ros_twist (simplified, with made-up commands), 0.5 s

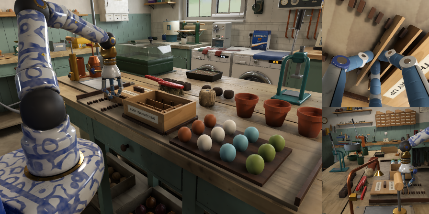R 514 138 44, 0 0 -100, 95 -32 1, 9, tips 0 -12 146, 11 6 147, -11 7 147. Base. Camera -300 -538 386, 83 43 -36, 46 -89 -2

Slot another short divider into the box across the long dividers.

twist: {linear: {x: 0.000, y: 0.000, z: 0.000}, angular: {x: 0.00, y: 0.00, z: 0.00}}
gripper: {position: 0.000}
thumb: {thumb_x: 0.000, thumb_y: 0.006, thumb_z: -0.002}
index: {index_x: -0.010, index_y: -0.005, index_z: -0.004}
middle: {middle_x: 0.011, middle_y: -0.005, middle_z: -0.004}
cmd_vel: {linear: {x: 0.000, y: 0.000}, angular: {z: 0.000}}
